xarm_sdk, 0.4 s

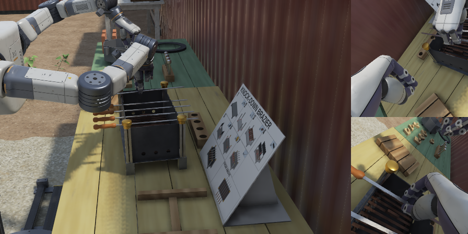R 545 93 187, 0 -1 -100, -6 100 -1, 3, tips 16 37 125, 24 55 126, 6 55 125, -10 42 57, -22 41 53. L 521 301 293, 0 0 -100, -91 42 0, 0, tips 14 -43 122, 23 -49 125, 4 -50 125, -10 -42 60, -21 -40 55. Base. Camera 501 -1454 732, 11 91 -39, 99 -12 -2
right.set_servo_cartesian([545.4, 92.7, 187.4, -179.6, -0.1, -176.3])
right.set_gripper_position(27)
right.move_thumb(16.0, 37.0, 125.0)
right.move_index(24.4, 55.0, 126.2)
right.move_middle(5.6, 55.2, 125.3)
right.move_ring(-10.4, 42.0, 57.4)
right.move_little(-21.7, 40.8, 52.6)
left.set_servo_cartesian([520.6, 301.4, 293.0, -179.8, -0.1, -115.0])
left.set_gripper_position(0)
left.move_thumb(13.5, -42.9, 121.7)
left.move_index(23.3, -49.3, 125.4)
left.move_middle(4.5, -50.1, 125.2)
left.move_ring(-9.8, -41.6, 60.2)
left.move_little(-21.5, -40.2, 54.7)
base.move(0.0, 0.0, 0.0)

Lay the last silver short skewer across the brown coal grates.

right.set_servo_cartesian([545.3, 93.8, 172.6, -180.0, -1.3, -176.6])
right.set_gripper_position(0)
right.move_thumb(17.3, 45.7, 122.6)
right.move_index(23.4, 50.6, 124.4)
right.move_middle(6.2, 52.1, 124.0)
right.move_ring(-10.6, 42.2, 57.1)
right.move_little(-21.4, 40.8, 52.6)
left.set_servo_cartesian([520.3, 301.5, 293.1, -179.8, -0.1, -114.9])
left.move_thumb(13.5, -43.8, 121.5)
left.move_index(23.4, -48.8, 124.6)
left.move_middle(4.6, -48.3, 124.2)
left.move_little(-20.6, -40.3, 54.0)
base.move(0.0, 0.1, 0.0)
